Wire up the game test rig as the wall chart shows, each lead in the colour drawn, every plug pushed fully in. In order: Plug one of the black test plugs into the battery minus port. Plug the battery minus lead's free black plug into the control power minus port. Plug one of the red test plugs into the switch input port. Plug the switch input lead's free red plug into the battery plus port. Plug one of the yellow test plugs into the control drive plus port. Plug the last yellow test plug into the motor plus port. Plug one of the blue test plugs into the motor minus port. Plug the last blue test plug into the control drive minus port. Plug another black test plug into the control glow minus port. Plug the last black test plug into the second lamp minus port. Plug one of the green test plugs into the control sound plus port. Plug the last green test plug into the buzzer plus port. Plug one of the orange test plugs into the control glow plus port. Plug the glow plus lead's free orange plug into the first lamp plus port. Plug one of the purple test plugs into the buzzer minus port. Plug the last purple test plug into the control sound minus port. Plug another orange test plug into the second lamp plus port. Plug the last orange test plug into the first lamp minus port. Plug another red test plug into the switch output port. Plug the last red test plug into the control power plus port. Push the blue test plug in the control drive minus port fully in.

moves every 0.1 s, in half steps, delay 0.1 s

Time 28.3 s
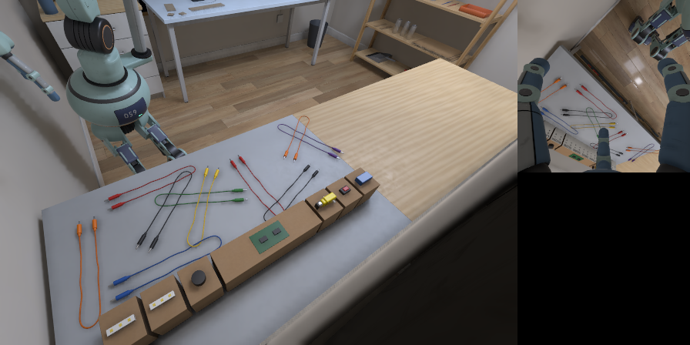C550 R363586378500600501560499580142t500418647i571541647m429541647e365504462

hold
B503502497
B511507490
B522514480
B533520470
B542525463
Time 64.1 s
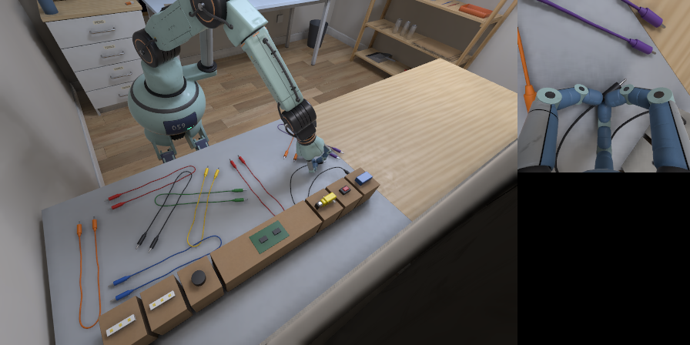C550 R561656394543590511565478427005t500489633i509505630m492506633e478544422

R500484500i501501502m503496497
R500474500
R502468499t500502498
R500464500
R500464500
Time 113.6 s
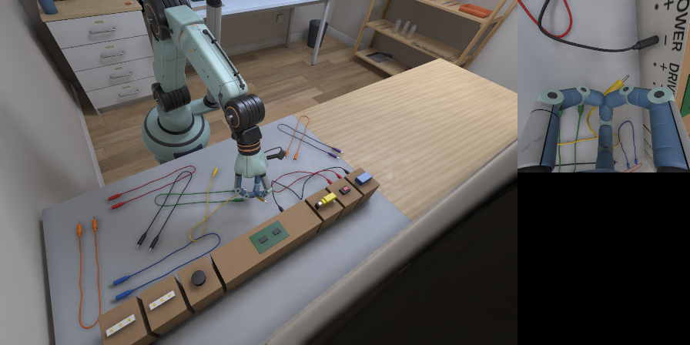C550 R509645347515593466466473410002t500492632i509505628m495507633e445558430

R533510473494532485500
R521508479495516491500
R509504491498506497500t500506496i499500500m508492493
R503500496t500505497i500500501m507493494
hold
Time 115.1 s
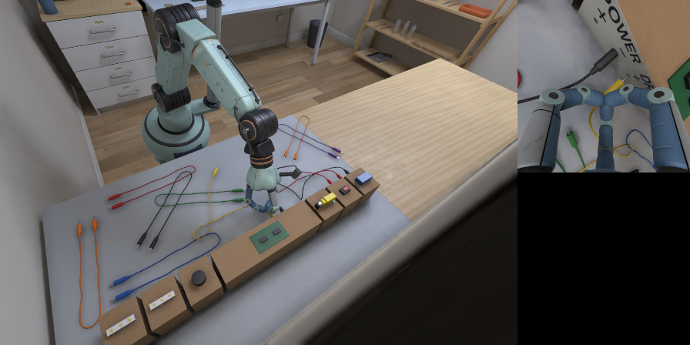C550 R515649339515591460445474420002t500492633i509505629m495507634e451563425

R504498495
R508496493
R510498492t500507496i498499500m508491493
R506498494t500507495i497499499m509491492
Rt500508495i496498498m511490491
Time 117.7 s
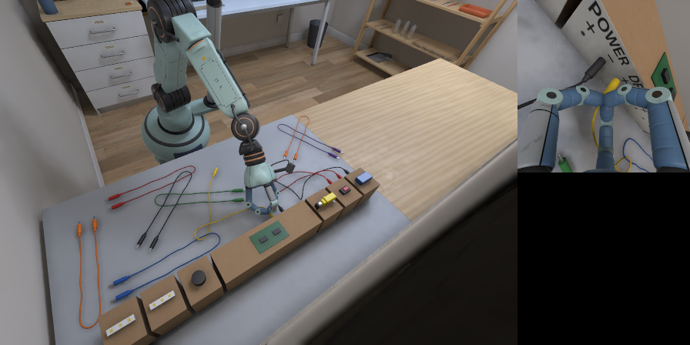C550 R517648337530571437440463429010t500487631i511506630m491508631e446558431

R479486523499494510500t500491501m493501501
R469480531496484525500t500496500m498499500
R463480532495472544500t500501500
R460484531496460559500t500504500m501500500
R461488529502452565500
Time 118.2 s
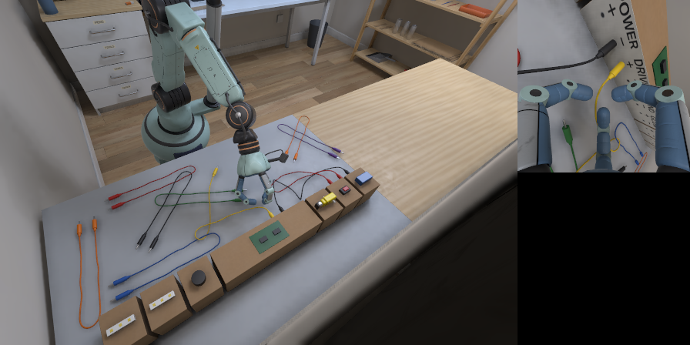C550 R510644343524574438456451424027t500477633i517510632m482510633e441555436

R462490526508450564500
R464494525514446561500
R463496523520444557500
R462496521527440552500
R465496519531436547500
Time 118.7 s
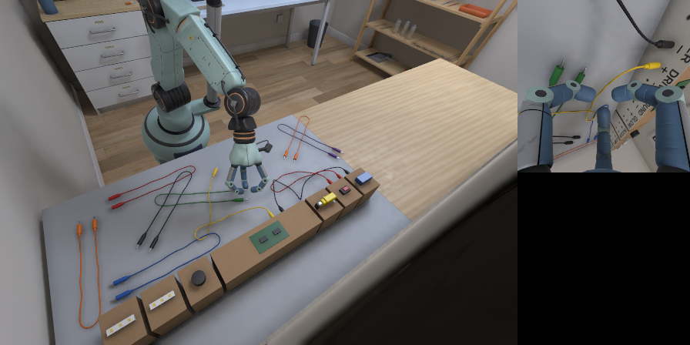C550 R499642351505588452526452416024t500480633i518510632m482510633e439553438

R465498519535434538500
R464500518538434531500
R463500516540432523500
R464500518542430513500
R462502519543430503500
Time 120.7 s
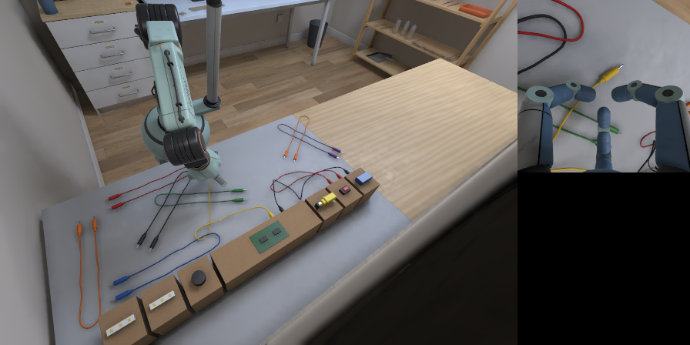C550 R472649371509590543594478525024t500480633i518510632m482510633e440561421

R500534521
R502524512
R502516508
R500510504
hold
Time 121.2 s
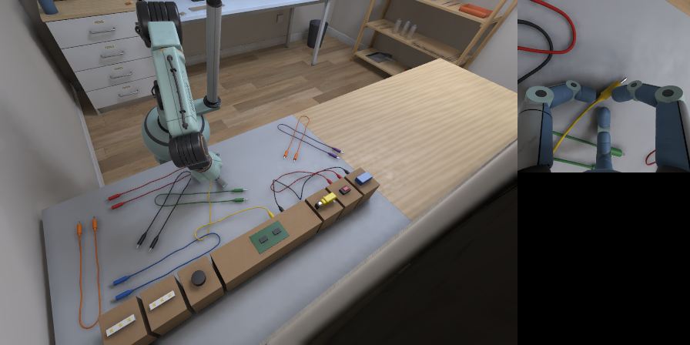C550 R472656376510590543594478525024t500481632i518510632m483510632e440560422

R501506502
Rt500499501
hold
Rm499499501
Rt500503501i496498500m503497501
hold
Rt500504501i496498500m503497501
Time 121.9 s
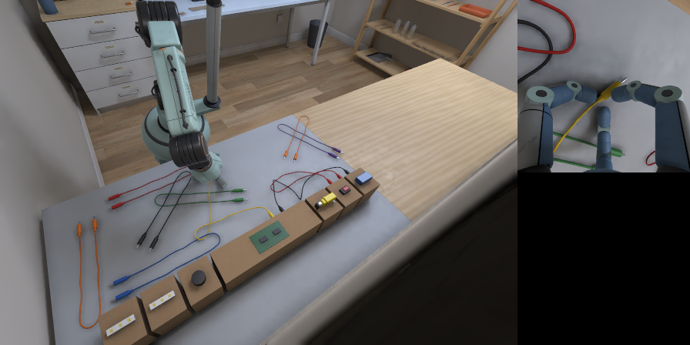C550 R472656376510590542594478525020t500482632i516509632m485509632e440560422

Rt500503500i496498500m504498500
Rt500504500i496498500m504498500
Rt500504500m504498500
Rt500504500i496498500m504497500
Rt500499500m504497500
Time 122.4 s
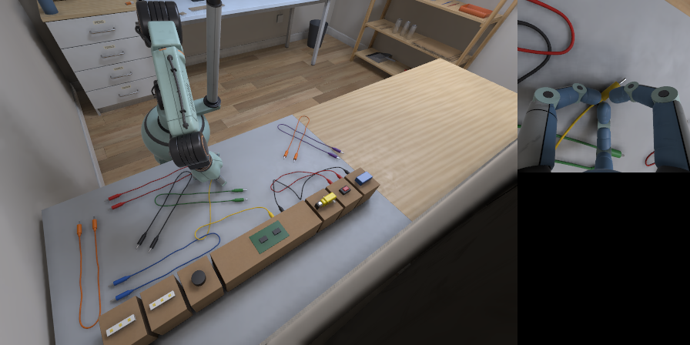C550 R472656376510590543594478524011t500488633i514508632m490506633e440560422

Rt500498500m504497500
Ri499500500m504498500
Rt500503499i498499499m502499498
Rt500505498i495498497m504498496
hold
hold
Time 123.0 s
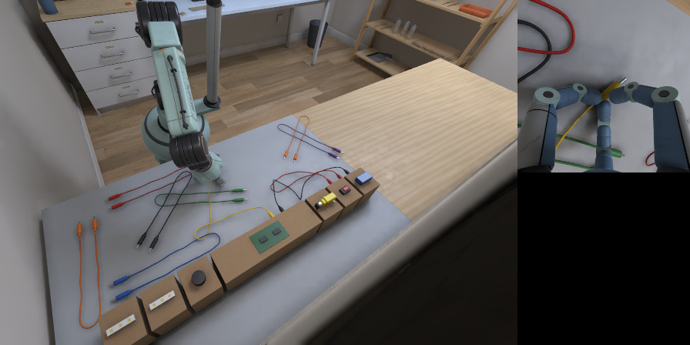C550 R472656376510590543594478524008t500488632i513508631m493504633e440560422

hold
hold
hold
R500498500
R500494500
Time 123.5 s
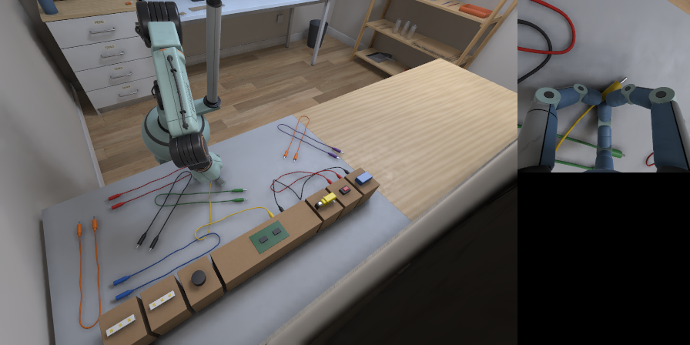C550 R472656376510590543594478524005t500489632i510506629m494505633e440560422

R498486501i500500501m503497497
R498480501t500502499m502497498
R500472500
R500464500i500500501m503497498
R500462500i501500501m502497498
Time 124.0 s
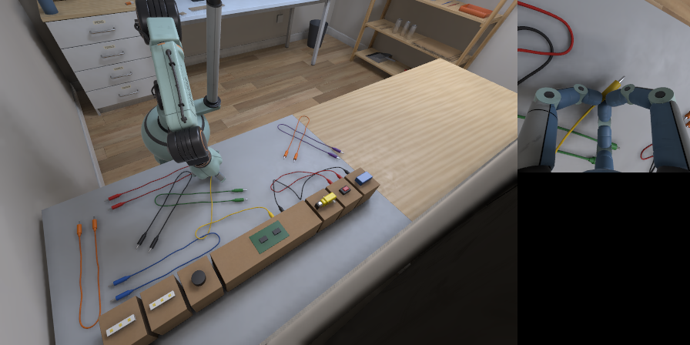C550 R472651376510590543594478524005t500489632i510506630m493505633e439559424

R500468500
R500480500i500500501m503497498
hold
hold
hold
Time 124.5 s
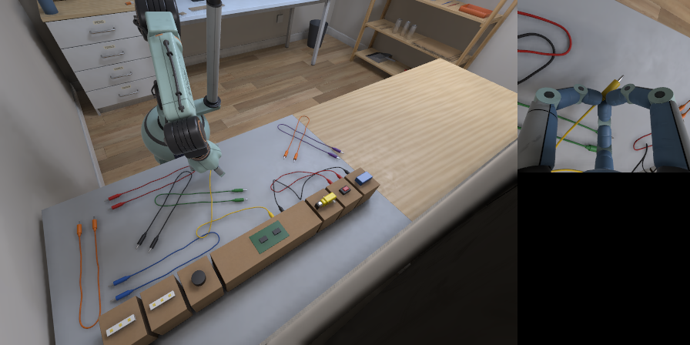C550 R472646376510590543594478524005t500489632i510506631m494505633e438558426

R526488497497510504500t500504498i497498498m505496495
R553478496495524507500t500505497m506495494
R571480497489546513500i497498498
R582488495482566517500
R581494494481576515500t500505497i497498499m507494494
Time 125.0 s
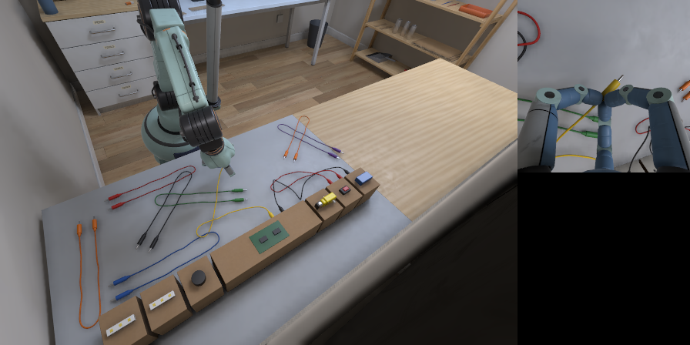C550 R484642375512593534599487501003t500489632i509505629m494505633e440558427

R578496496483580510500t500506496i497498498m508494493
R575498495483582507500t500507496i496498498m509493492
R573500496483584503500
R570502493485582497500i496498498
R568502494487582493500t500507496m510492492
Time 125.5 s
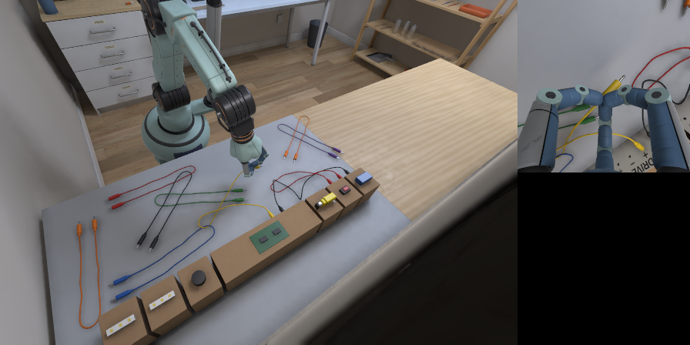C550 R505642373518598506574490434002t500490632i507504629m494506633e441556433

R568502494487580489500
R570504493487580484500
R570506493489580481500
R570506491491578475500
R572506490492574473500t500507495i495498497m510491491
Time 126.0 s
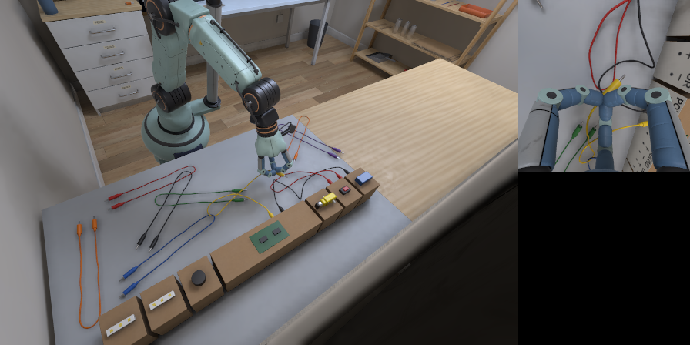C550 R526643369525594477500476403001t500491632i508503629m494506634e445556435

R571508488492570470500
R570510486492562470500
R562512484494550473500
R549512482496534481500
R535510481497518490500
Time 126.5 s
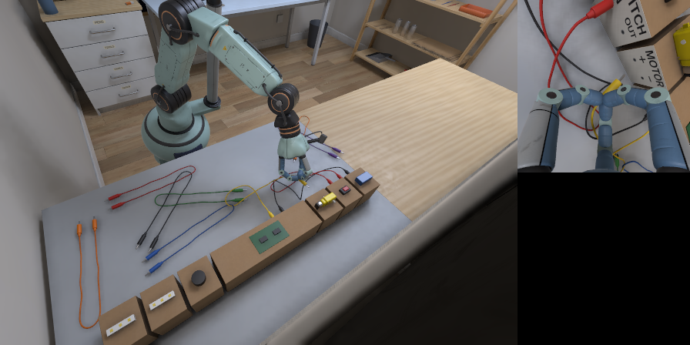C550 R542645365529586459449477417001t500491632i507503629m494506634e453560433

R518506488497508495500t500506496i496499498m509492492
Rt500505497i498500499m507493494
hold
hold
R508500493503502501500
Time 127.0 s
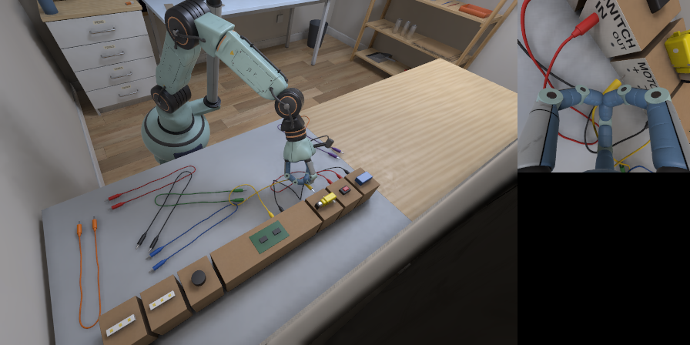C550 R546646363529585456443478421001t500491633i508503629m494506634e457562432

R515502485504506500500
R510506485503506501500
R501508490
R496508493
R497508495
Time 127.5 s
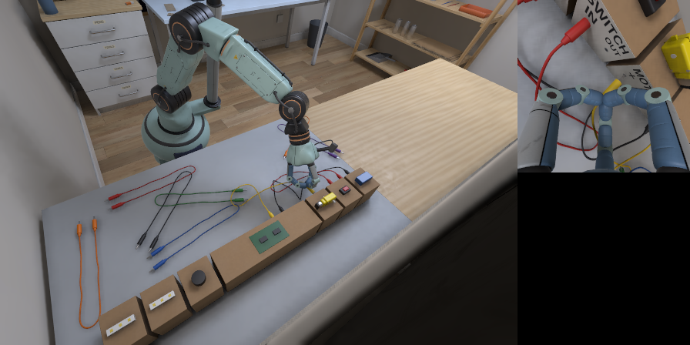C550 R547647360527586457441479422001t500491633i508503629m494506634e460564430

R499508494
R499508494
R502504495
R506498494
R508496493
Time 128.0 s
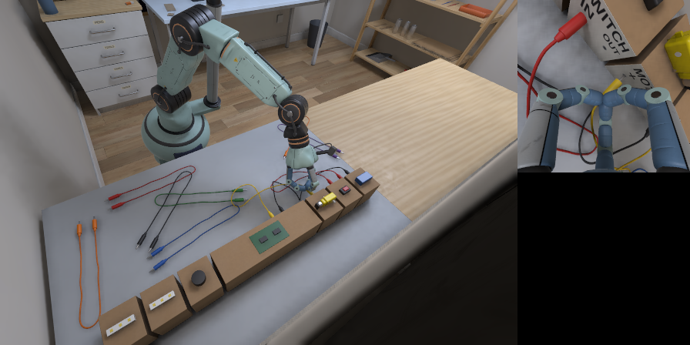C550 R547649359527586457441479422001t500491633i508503629m494506634e460565429

R507496492t500506496i496499498m508492492
R505498493t500507496m509492492
Rt500507495i495498497m510491491
hold
hold
R503498494493500495500t500511492i490495493m516488485
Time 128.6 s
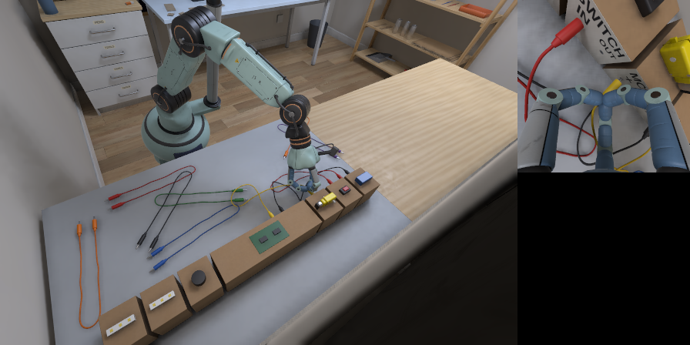C550 R548648358527586457441479422001t500491633i507503629m494506634e461566428

R505500493485500490500t500517487i484492486m522485477
R505500493482500487500i484492485m522485476
R506502490482500489500t500517487i484492485
R508500489484500488500
R509500488484500488500
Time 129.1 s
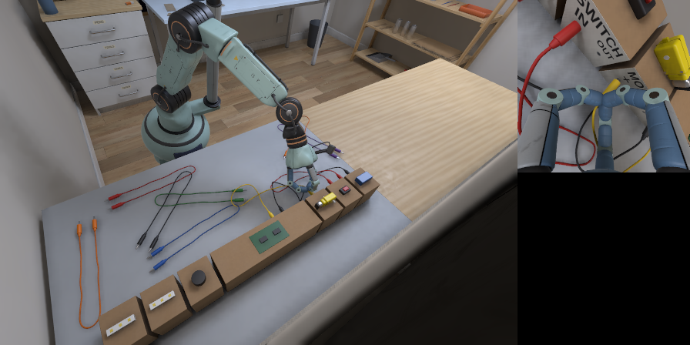C550 R549648357534577446439474425000t500491632i506502629m494506634e459564431

R508500489489500492500
Rm523484476
R507498492
R504500495
R503500496
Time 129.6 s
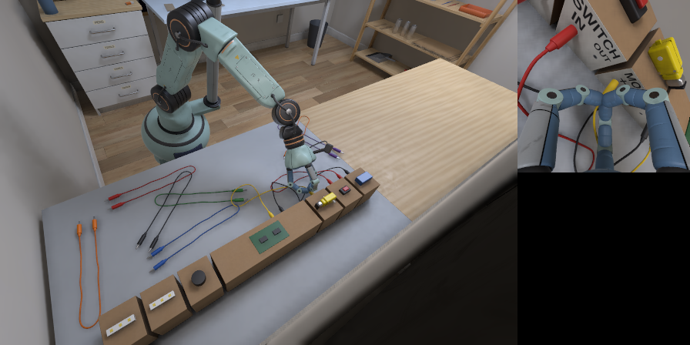C550 R549648357537572442438473427000t500491632i506502629m494506634e458563431

hold
hold
R501500497t500515488i486493487m520486478
R500500500t500505494i495499495m509492489
R499498503t500493499i506505502m494501497
R496498505t500489501i511508504m489504499
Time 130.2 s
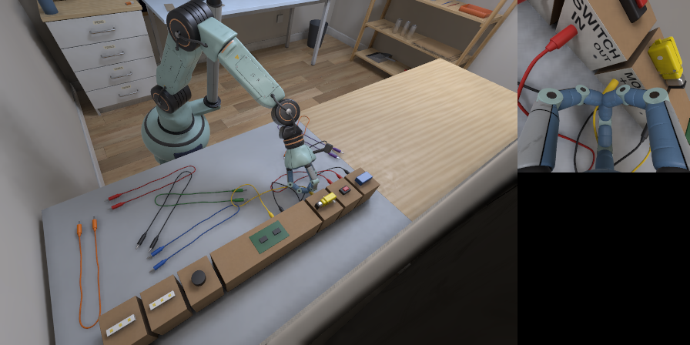C550 R549648357537572442438473427001t500491632i507502629m494506633e458563431

R492496511t500488502i510507504m487505500
R489494513t500494501m491504501
R469484506502502499500m497501501
R445476496506504499500
R419474479511512499500
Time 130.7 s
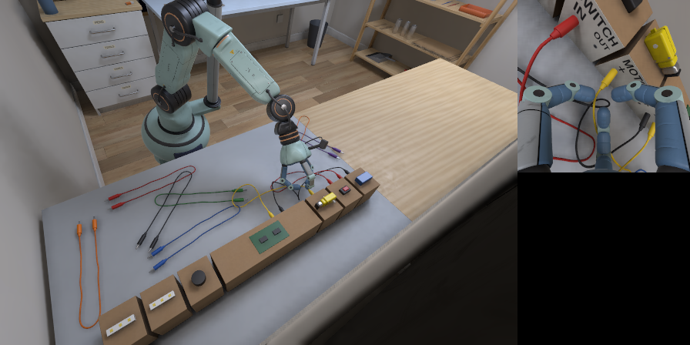C550 R544645359537572442437474427024t500479633i517510633m482510633e455560433

R403478462515518498500
R396480453520522498500
R397480450521524500500
R398484449521526500500
R399486446521528500500
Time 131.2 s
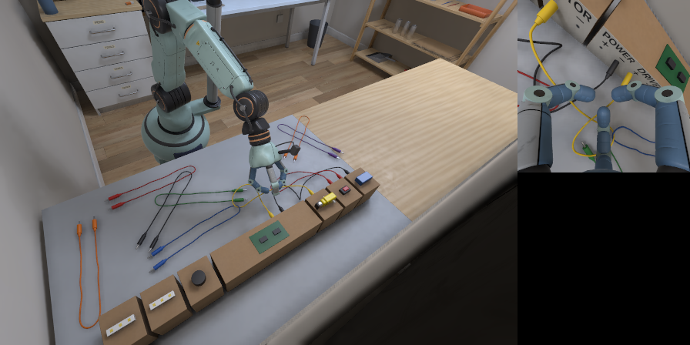C550 R517640348528581448424486437024t500480632i517510633m483510633e442555436

R401486445522530502500
R398486445520530503500
R397488443520532503500
R400488444518534504500
R399490442517534506500
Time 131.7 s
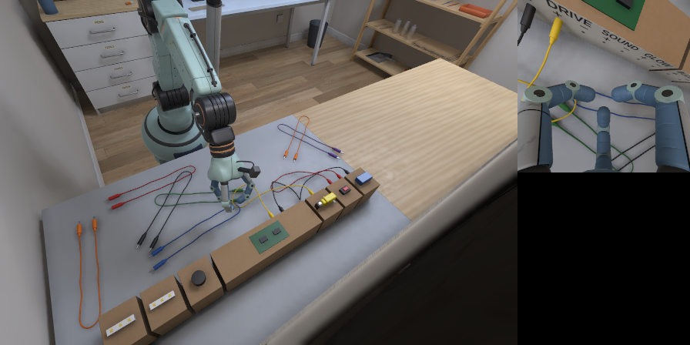C550 R489636333515590458409496458024t500480632i517510633m483510633e439555433

R399490442517534506500
R401492441515534506500
R401492441513534507500
R401490441511534508500
R402492443511532508500
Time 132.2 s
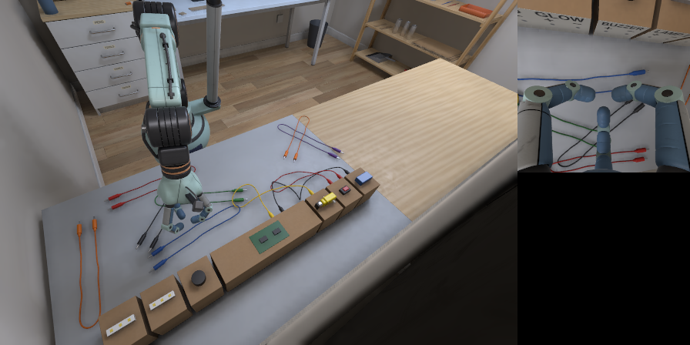C550 R458633316498596471400495491024t500480632i517510633m483510633e437562418

R401494441509530509500
R403494442507528508500
R411494447507524508500
R422496454504520507500
R442498466503512505500
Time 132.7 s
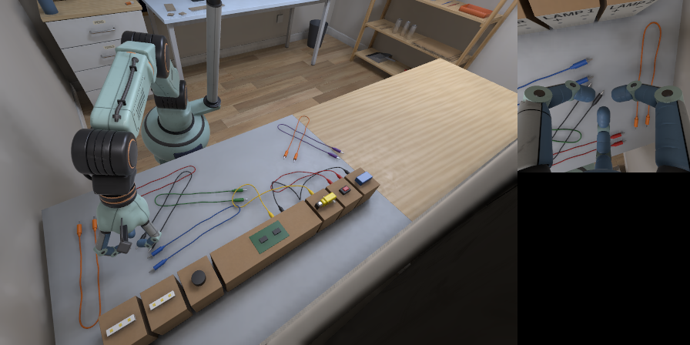C550 R435632303487597480401490513024t500480632i517510633m483510633e433572404

R460500477
R480502488499502503500
R493500495498502501500
hold
hold
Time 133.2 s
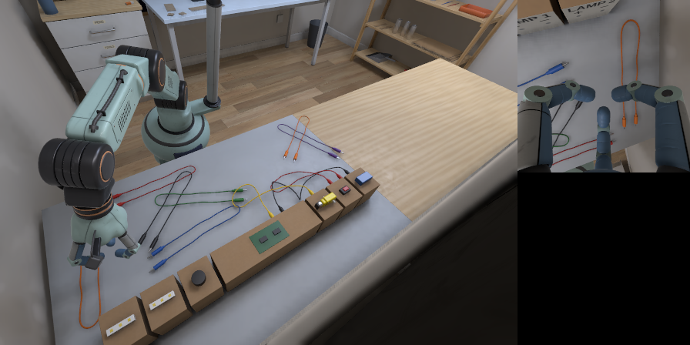C550 R427632299485597481402488517024t500480632i517510633m483510633e430578397

R525496509498502501500
R552494519496504505500
R578512530488508511500
R593538535484512516500
R589550533484512516500
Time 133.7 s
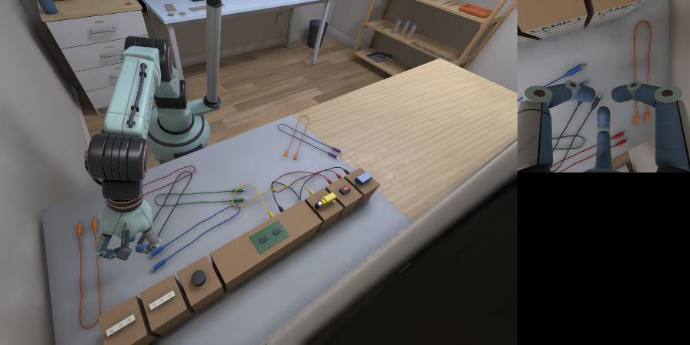C550 R440634303478595476404484523024t500480632i517510633m483510633e435574402

R570552523486510512500
R546546513490506508500
R524536507495502503500
R510522501
hold
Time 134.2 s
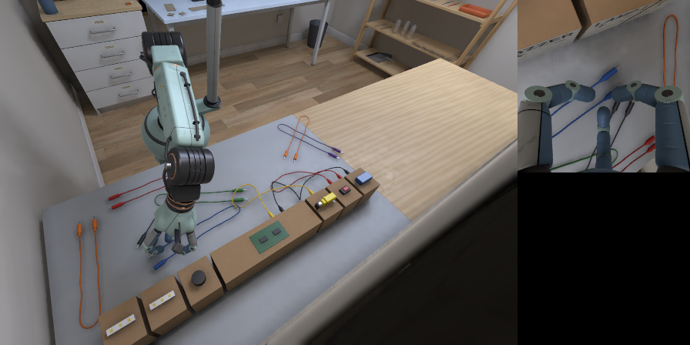C550 R453646308469590469407478531024t500480632i517510633m483510633e444572407

hold
hold
R489522492
R481544483
R481548483
R487536489
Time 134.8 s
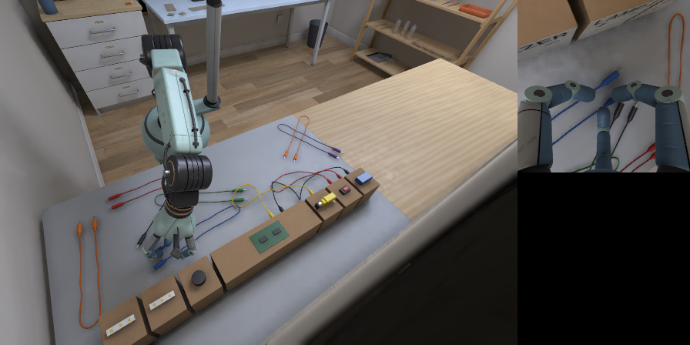C550 R451650306469590469407478530024t500480632i517510633m483510633e444574405

R492522493
R494516494
R497510495
R498506497
hold
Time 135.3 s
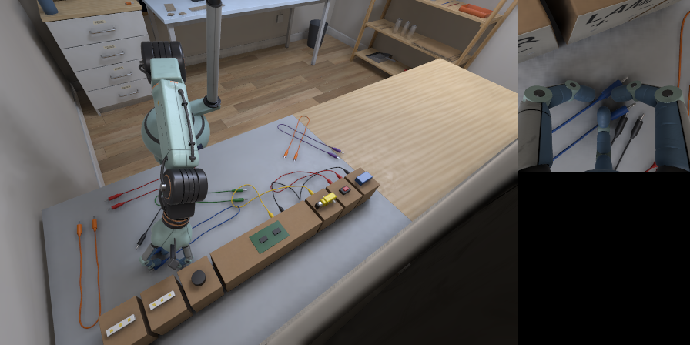C550 R449656304469590470407478530024t500480632i517510633m483510632e443576403

Rm499501500
hold
hold
Rm499501501
R497504499t500505500i495498500m503498501
R497506499
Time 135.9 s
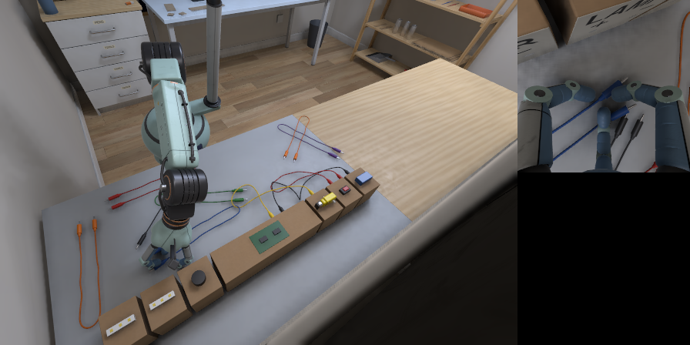C550 R449656304469590470407478530024t500480632i517510633m483510632e443576403

Rt500505500i495497500m503498501
R499506498t500504500i495497500m503498501
Rt500504500m504498500
Rt500504500i495497500m504497500
Rt500499500m504497500
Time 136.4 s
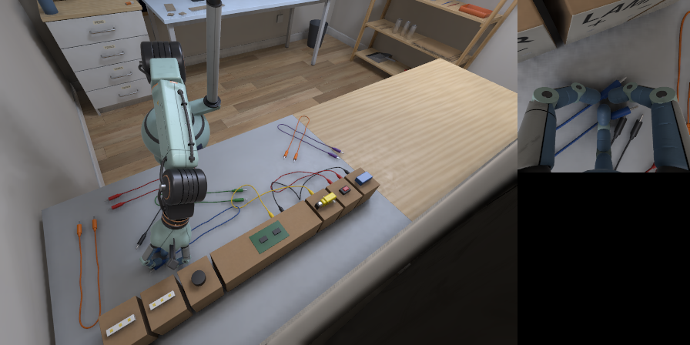C550 R449656304469590469407478530013t500487633i513508633m487508633e443576403

Ri495497500m504497500
Rm504498500
Ri499499499m505498500
Rm505498500
Rt500501500i497498499m501499499
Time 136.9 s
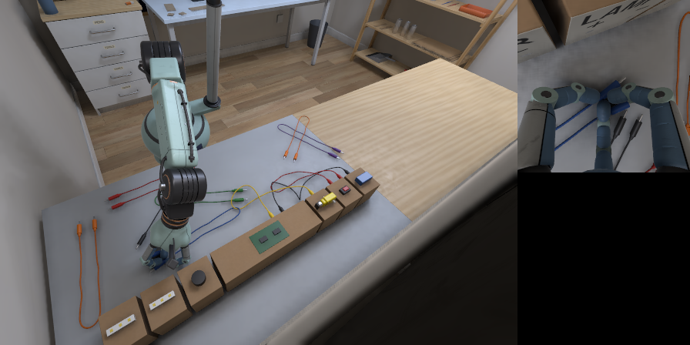C550 R449656304469590469407478531009t500486633i512507633m493504633e443576403

Rt500503498i494497497m503498496
Rt500504498i493496497m504497496
Rm504497496
hold
hold
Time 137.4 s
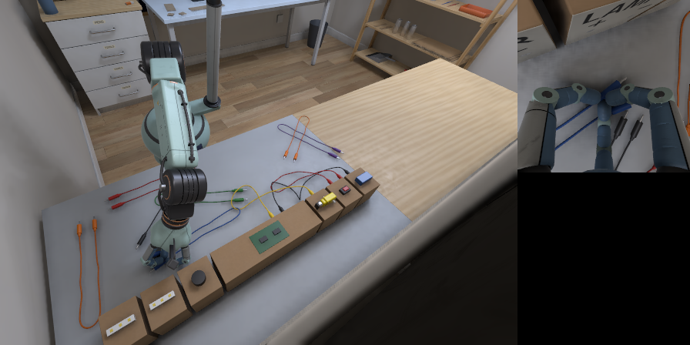C550 R449657304469590469407478530005t500487632i509505630m494504633e443576403

R500502500
R500496500
R500488500
R500478500
R500470500t500502499i499500500m504498497
